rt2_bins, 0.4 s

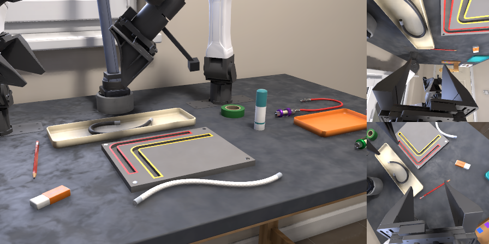R 258 -226 173, 26 54 -80, 86 -51 -6, 75. L 235 -33 142, -22 -65 -73, 93 -36 4, 75. Camera 1018 -276 337, -85 40 -34, 43 90 1

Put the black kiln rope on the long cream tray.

0 128 128 128 128 128 128 0 124 139 129 135 133 124 2
